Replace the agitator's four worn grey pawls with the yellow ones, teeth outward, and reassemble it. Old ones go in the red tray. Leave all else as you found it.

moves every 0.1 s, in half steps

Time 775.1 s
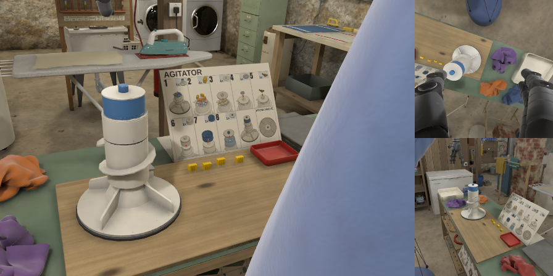C527 R439518394501600499422500437152t500408677i515590678m485590678e550419405

R500498496
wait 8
R500500500
R507508512501502502500
R515520528501504502500
R529536553501506502500
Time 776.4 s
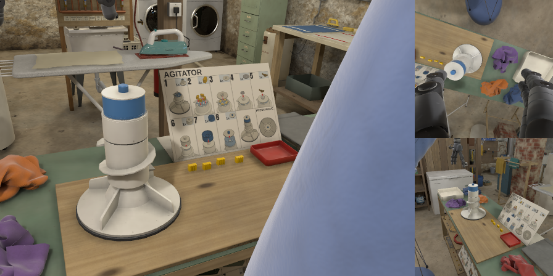C527 R440521397500600500422500438152t500408677i515590678m485590678e552421408

R539550571502510499500e533530545
R546560583502512499500e536534548
R546562585500510500500e538538552
R547562587500510500500e540540553
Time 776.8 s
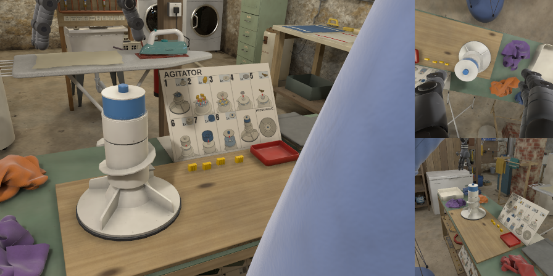C527 R449533415500600499417500444152t500408677i515590678m485590678e560428419

R546562583502510499500e534542549
R536566563502508499500e523542542
R523568542503506501500e513540538
R510560520e503534529
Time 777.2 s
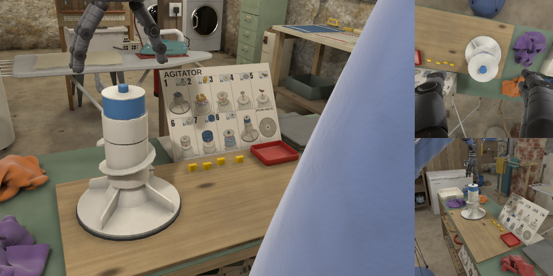C527 R457548430500600499414500449152t500408677i515590678m485590678e566436428

R503542503502502499500
R501522497
hold
hold
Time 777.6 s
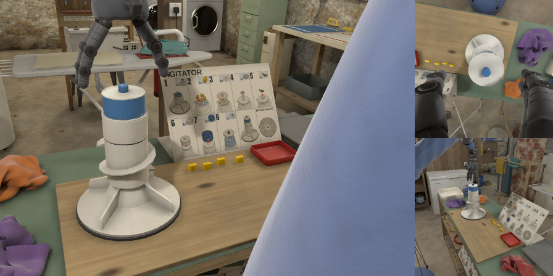C527 R458555431500600500413500450152t500408677i515590678m485590678e565439430

hold
hold
R499496496
R498496494
hold
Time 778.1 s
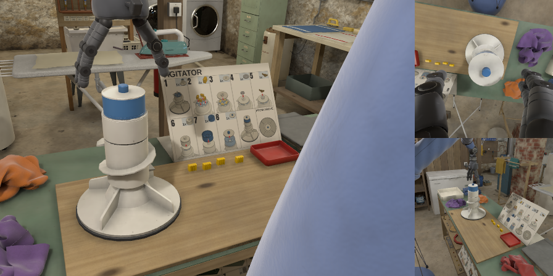C527 R458554431500600500413500450152t500408677i515590678m485590678e565439430

hold
R500496496
hold
R498504494t500507500i500493500m500493500
R496520491t500512500i500488500m500488500
